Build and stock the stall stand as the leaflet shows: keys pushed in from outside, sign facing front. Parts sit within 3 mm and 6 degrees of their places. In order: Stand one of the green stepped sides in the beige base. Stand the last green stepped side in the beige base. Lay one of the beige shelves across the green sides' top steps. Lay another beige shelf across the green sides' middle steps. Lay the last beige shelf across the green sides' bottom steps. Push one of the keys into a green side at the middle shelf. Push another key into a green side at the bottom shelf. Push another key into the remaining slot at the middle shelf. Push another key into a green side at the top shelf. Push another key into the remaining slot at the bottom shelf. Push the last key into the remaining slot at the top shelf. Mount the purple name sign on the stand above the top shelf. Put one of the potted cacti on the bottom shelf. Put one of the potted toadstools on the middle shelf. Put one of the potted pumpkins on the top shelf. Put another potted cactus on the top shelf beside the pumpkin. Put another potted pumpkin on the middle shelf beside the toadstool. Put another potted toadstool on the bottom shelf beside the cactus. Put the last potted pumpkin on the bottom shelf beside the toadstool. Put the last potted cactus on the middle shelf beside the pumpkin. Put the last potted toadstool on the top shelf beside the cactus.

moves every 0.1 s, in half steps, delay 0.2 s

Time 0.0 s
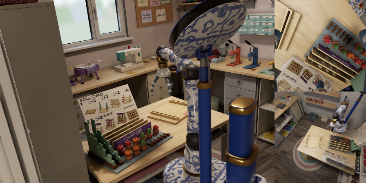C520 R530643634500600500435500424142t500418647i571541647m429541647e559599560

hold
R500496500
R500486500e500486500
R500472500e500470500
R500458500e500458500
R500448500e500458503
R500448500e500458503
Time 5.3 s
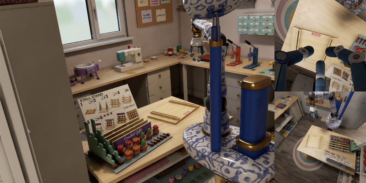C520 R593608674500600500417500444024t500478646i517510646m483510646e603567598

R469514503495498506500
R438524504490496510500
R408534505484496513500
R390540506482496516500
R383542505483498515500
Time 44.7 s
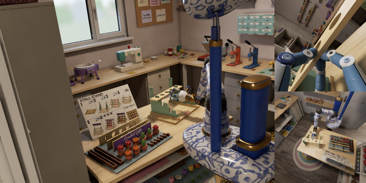C520 R548682715425498566501600503003t500486646i504505645m494505644e609610645

R500506503498500499500t500514493i485490489m514491491
Rt500501500i499500500m501500500
Rt500499500i501501500m499501500
Rt500499500i501501500m499501500
Rt500499499i501501499m499501499
Rt500499499i502501499m498501499
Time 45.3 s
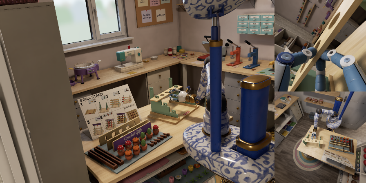C520 R548683714425499566501600503006t500484647i505506646m492506645e609610645

Rt500493499i511505500m493504501
Rt500492499i512505501m492504502
Rt500494500m492504502
Rt500499500
R512502494t500503500m497501501
R530502475t500503500i501500500
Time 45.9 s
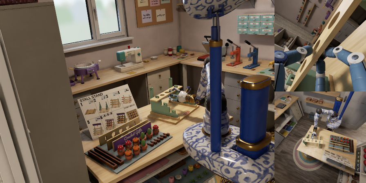C520 R548683714425499566501600503026t500475646i516511646m485510646e609610645

R531494461503494493500
R511482455506484477500
R484472456510474465500i498498499m501499499
R467466458513468459500t500504499i494496498m506496498
R456466462515466456500t500501500i498498499m502499499
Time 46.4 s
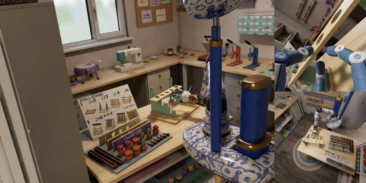C520 R553681707422503563509599505027t500478646i518511647m482511646e611604641

R446466464517464457500t500504499i495497498m505497498
R438470468518464458500t500499501i503502501m497502501
R434474470518464458500
R429478471519462461500m496502502
R426482471520460462500
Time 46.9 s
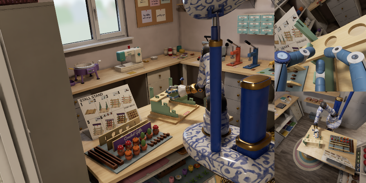C520 R542673696413525542537590524019t500481646i514508645m486508645e600587630

R424488470523460462500
R424494470523460462500
R423500468522460464500
R421504467523458465500
R418508465525456466500
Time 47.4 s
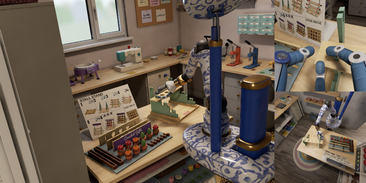C520 R523669686416550519551565556025t500479647i518510646m482510647e588579621

R418512462526454467500
R418518462528454469500
R417520459527452470500
R417522456524452470500
R417524453524450470500
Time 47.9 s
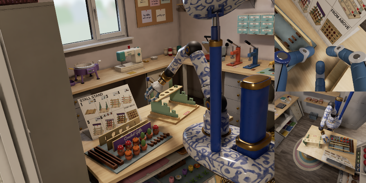C520 R500672675433574501535530589025t500479647i518510646m482510647e574579618

R417524451525450472500
R417524451524450473500
R417524446523448472500
R419524445523448472500
R418526442523450472500
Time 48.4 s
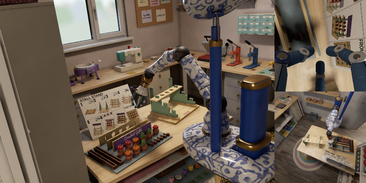C520 R480677663454588494499506600026t500479647i518510646m482510647e555585614

R421526439523450472500
R424528438523450472500
R428532437523450472500
R443540449518460478500
R469550472510478488500
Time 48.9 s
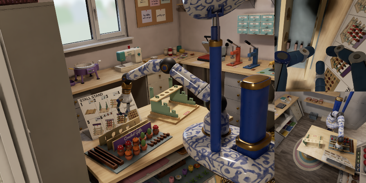C520 R459684647481598498452493588026t500479647i518511646m482510647e534598605

R489544491504492495500
R498524499
R500506500
hold
hold
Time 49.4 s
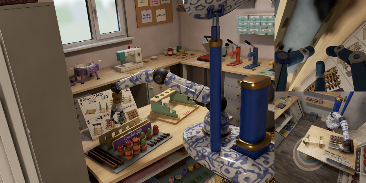C520 R450694638495600506432492573026t500479647i518511646m482510647e524609601

R499516502
R500532500t500503500i498499500m503499500
R500536500t500505500i496498500m504497500
R500528500t500505500m505497500
R500518503t500505500i496497500m505497500
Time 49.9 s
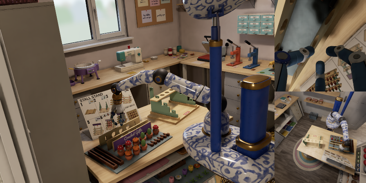C520 R449697637494600506432492573025t500480647i518510646m482510647e523610601

R500510503t500505500i496497500m505497500
Rt500501500i496497500m505497500
Ri500499500m505496500
Rt500499499m506496499
Ri501500500m506496499
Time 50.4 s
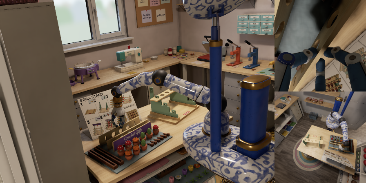C520 R449700637494600506432492573013t500485647i513508647m488508648e523612601

Rt500503499i498499499m503497498
Rt500513494i486492492m514491490
Rt500522488i475486482m524485480
Rt500528483i471483476m529481472
R500496503i475484479m526481475
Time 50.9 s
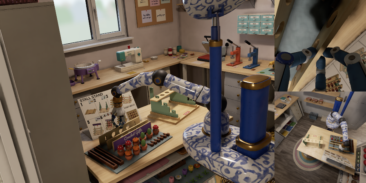C520 R449701637494600506432492573010t500484647i512507647m493506647e523612601

R500470503t500526484i475484478
R503442505499502502500
R516428515495508506500
R533430529490518512500
R559442551484532520500
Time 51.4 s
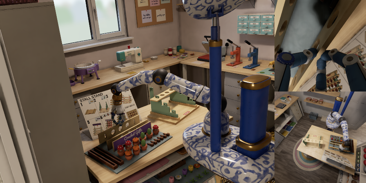C520 R449695637494600505432492573003t500486646i506505644m496505645e524609601

R582456564477544528500
R596468570475550531500i475484479m525481477
R598472566476550532500
R597474561475552531500
R599474559473552530500e585452509
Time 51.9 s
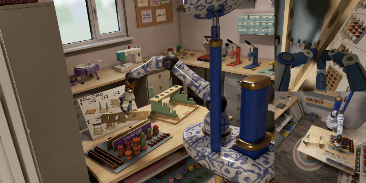C520 R466680650474596496460493591003t500486646i506505644m496505645e543590608

R601476556473552530500
R602476549473552530500
R604476546473550530500
R605476541470548530500
R601478538471548533500
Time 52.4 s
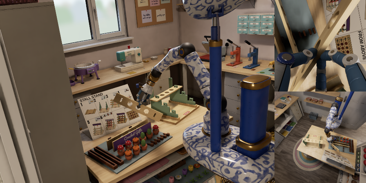C520 R491673664445583495507510599003t500486646i506505644m496505645e567578613

R598482535472546534500t500526483m527482475
R596486534472544534500
R593492534472544534500
R589498533474544535500
R586504534473542537500
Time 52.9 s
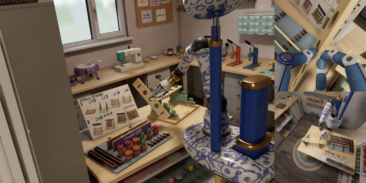C520 R517666673422563506540541582003t500486646i506505644m496505645e585574613

R583510534471542539500
R581516537473540540500
R578524537473540540500
R575530538473540540500
R572534538472538541500
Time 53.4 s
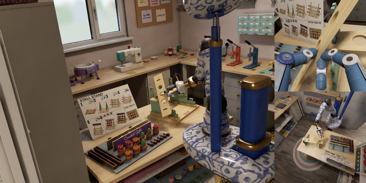C520 R539666681412538527547574549003t500486646i506505644m496505645e597577619

R571534537473536543500
R568536537475536544500
R564536536476534545500
R554538536480532543500
R538540536483528537500
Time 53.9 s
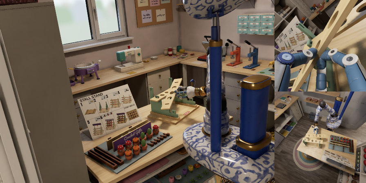C520 R558674691415514551525596514003t500486646i506505644m496505645e610590631

R507544536490516522500
R482544532
R480530522
hold
hold
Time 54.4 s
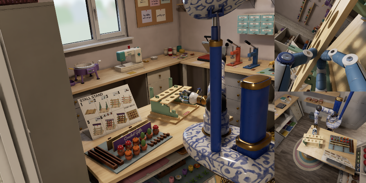C520 R565684700424500565500600500003t500486646i506505644m496505645e617606640

hold
R495504506497502503500
R492506509496504505500
R491508511496504505500
R492510509
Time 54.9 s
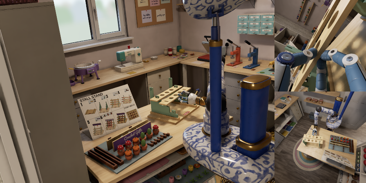C520 R563685701425500566500600499003t500486646i506505644m496505645e617607641

R495510506
R498510506
R499512504
R500514503
R500518503
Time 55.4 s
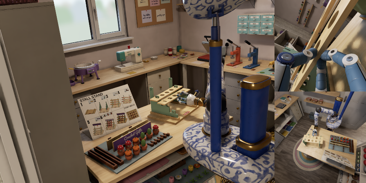C520 R561687703426500567498600498003t500486646i506505644m496505645e616609643

R500520503
R500520503
R502522501
R502520504
R502516504
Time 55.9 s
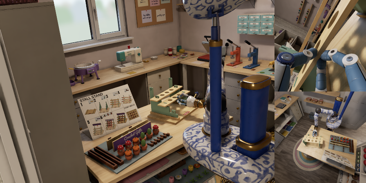C520 R561691703426500567498600498003t500486646i506505644m496505645e616613644

R500514503
R500510503
R500506503500500500500
hold
R500506503
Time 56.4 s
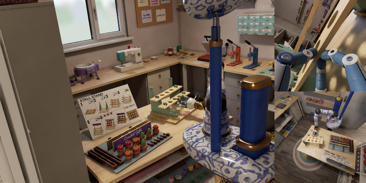C520 R562694703426499567497600498003t500486646i506505644m496505645e617616646

hold
Rt500521489i480488485m521486483
Rt500507497i493496496m508495495
Rt500499500i500501500m499500500
Ri501501500m499501500
Rt500499499i501501500m499501500
Rt500499499i502501499m499501499
Rt500496499i505503500m494503500
Rt500493499i508504501m489505500
Rt500493500i508504502m489505501
Rt500498500i506503502m492503501
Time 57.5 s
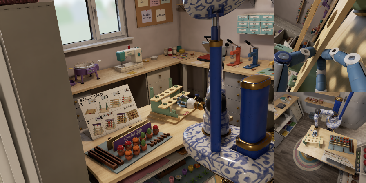C520 R561694703426500567498600498011t500481646i510506644m493506645e617616646

R503502500t500502500m495501501
R520502485t500503501i502501501
R534500468501498498500
R522490456505488484500
R496478453508476468500t500501500i500499500m501500500
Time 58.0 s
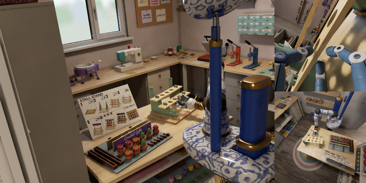C520 R563694701426500567498600498027t500478646i518511646m482510646e618616645

R474468456510470459500
R461466459514466457500
R451468463517464457500
R444470468517462457500
R437472470516460459500
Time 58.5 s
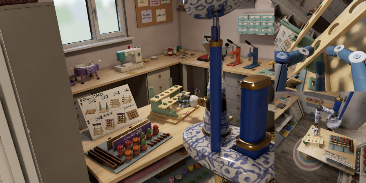C520 R561688688416516552524597508026t500479647i518510646m482510646e613600638

R434476470517460460500
R430480472519460461500
R429484471520458462500
R426488471522458464500
R424492470522456464500
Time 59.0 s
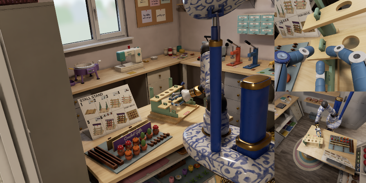C520 R544682678413542527549579537026t500479647i518510646m482510646e598584627

R422494466520456465500
R421498464522456466500
R421500461524454468500
R419502460524452468500
R419504457524450470500
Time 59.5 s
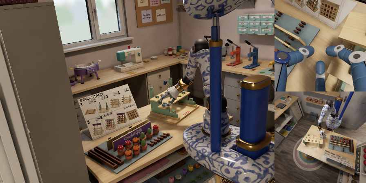C520 R524680668425566505549551571026t500479647i518510646m482510646e584577617

R418506455523450472500
R419508450524448473500
R416510448524446473500
R416510445523446475500
R417512441521446474500
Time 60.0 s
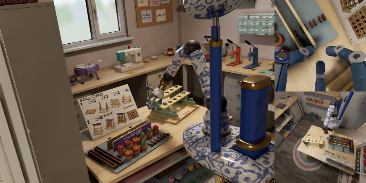C520 R503681656446584491519522596026t500479647i518510646m482510646e570576611

R418512439521446474500
R418512436521444474500
R421512436521446474500
R422514434521446474500
R425518434519446474500
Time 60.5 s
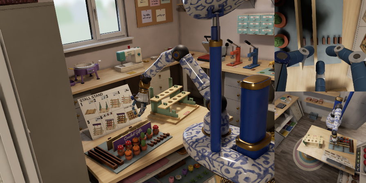C520 R484684641471595489477504597026t500479647i518510646m482510646e552581604

R433524440517452475500
R456538459513468484500
R478546480506484492500
R495532496503494497500
R499512502
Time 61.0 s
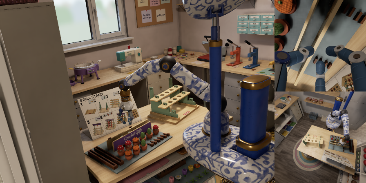C520 R465689623498600499434500575026t500479647i518510646m482510646e533592595

R502504501
hold
R500504503
R500518503
R502532501499500502500t500503500i498499501m501499501
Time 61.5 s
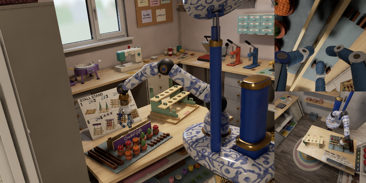C520 R464694622500600500432500573026t500479647i518510646m482510646e531595594

R502536501t500506500i496498501m503498501
R503530503i496498500m504498500
R503520503t500506500i495497500m505497500
R500510503t500506500i494497500m505497500
R500504503t500501500i495497500m505497500
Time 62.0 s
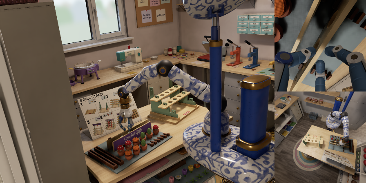C520 R464699622499600500432500573021t500483647i516509647m484510647e530597595

Ri500500499m505496499
Rm506496499
Rm506496499
hold
Rt500503499i500499500m502497499
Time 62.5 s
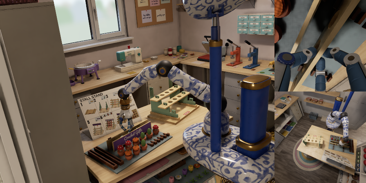C520 R464701622499600500432500573012t500484648i512507647m490507647e530597595

Rt500513494i487492493m513491491
Rt500522488i476486484m524485481
R500498503t500528482i471483476m530480471
R500470503i476484479m526481474
R502440507t500527483i475484478m526481475
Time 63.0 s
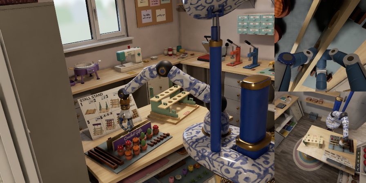C520 R464701622499600500432500573004t500486647i507506644m496505646e529597595

R516428521498508506500i475484479
R533434542493518512500
R557448569487532523500
R578464588485542529500m527481475e577446529
R591474591482548532500e583450528
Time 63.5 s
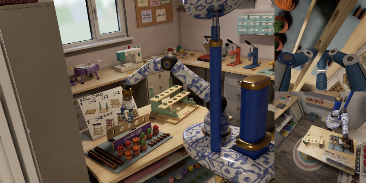C520 R468686628492600497439497579003t500487646i507505644m497506645e537589596

R595480587480552531500
R596482578479554529500
R597482568477556528500
R599482559475556528500
R599484552473554530500
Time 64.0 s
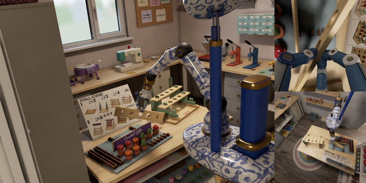C520 R489680647465593492477500597003t500487646i507505644m497506645e559577605

R600486548473552530500
R598488544473552530500
R595490541472550531500
R594492540474548533500
R594496537475546534500
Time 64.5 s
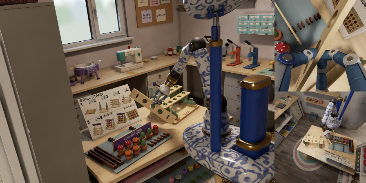C520 R517674661435576498528526592003t500487646i507505644m497506645e579572609

R592500536474546535500
R588506535473546537500
R586514534473544537500
R583520531474542538500
R580526531474542538500
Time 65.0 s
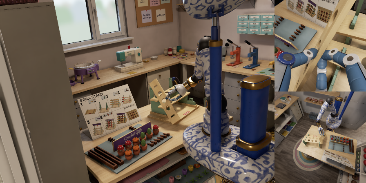C520 R541673670417553515549558565003t500487646i507505644m497506645e592574615

R579532530473542540500
R577536529473540540500
R575538528473538543500
R574538526475538544500
R571540527478538544500
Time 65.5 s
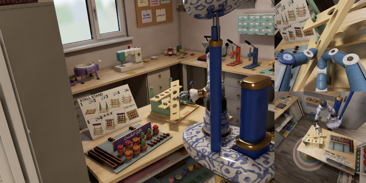C520 R561680678412528538540587529003t500487646i507505644m497506645e607585627

R567540526479536545500
R557542525482532545500
R543544527486526540500
R509546530491516524500
R483546530
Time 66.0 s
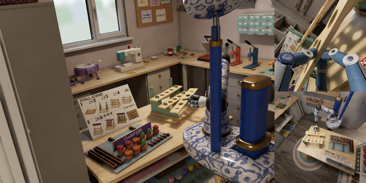C520 R578689685421504562507600502003t500487646i507505644m497506645e624605637

R480530522
R492512509
hold
hold
R493504505496504505500
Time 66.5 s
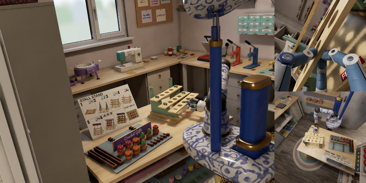C520 R577696690424500565500600500003t500487646i507505644m497506645e626616642

R487506507494506511500
R487508510
R492510509
R497510507
R498510506
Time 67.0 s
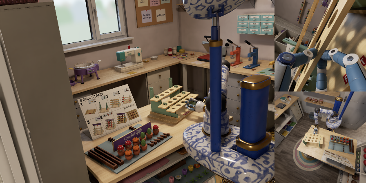C520 R575697691426498567495600497003t500487646i507505644m497506645e626618643

R497512503
R499514502
R500516503
R500518503
R500522503
